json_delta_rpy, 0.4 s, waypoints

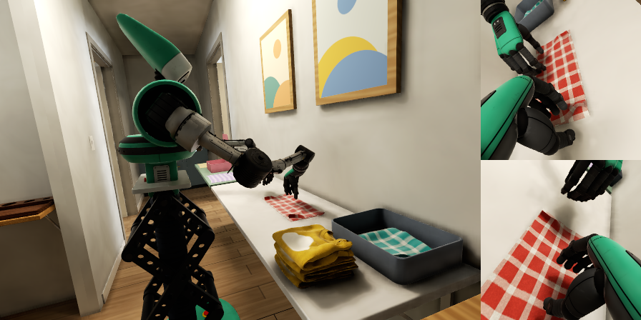R 516 -20 62, 0 -1 -100, 2 100 -1, 54, tips 15 12 124, 21 81 126, 4 81 125, -13 82 122, -27 84 109. L 451 175 87, 1 0 -100, -22 98 0, 30, tips 15 -24 125, 21 -70 125, 4 -70 126, -12 -70 122, -28 -72 109. Base. Camera 18 -945 408, 28 95 -16, 95 -29 -9

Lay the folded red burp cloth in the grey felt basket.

{"right": {"position": {"x": 6.0, "y": 15.9, "z": -34.5}, "rotation": {"roll": 0.1, "pitch": -0.3, "yaw": -0.1}, "thumb": {"thumb_x": 0.1, "thumb_y": -0.2, "thumb_z": 0.0}, "index": {"index_x": 0.0, "index_y": 0.2, "index_z": 0.0}, "middle": {"middle_x": 0.1, "middle_y": -0.3, "middle_z": -0.1}, "ring": {"ring_x": 0.0, "ring_y": 0.2, "ring_z": 0.0}, "little": {"little_x": 0.1, "little_y": -0.4, "little_z": -0.1}}, "left": {"position": {"x": 0.2, "y": -0.2, "z": -0.1}, "grip": 0.31, "thumb": {"thumb_x": -0.1, "thumb_y": -0.1, "thumb_z": 0.0}, "index": {"index_x": 0.0, "index_y": 0.1, "index_z": 0.0}, "middle": {"middle_x": 0.0, "middle_y": 0.1, "middle_z": 0.0}, "ring": {"ring_x": 0.0, "ring_y": -0.2, "ring_z": 0.0}, "little": {"little_x": 0.1, "little_y": -0.1, "little_z": 0.0}}}
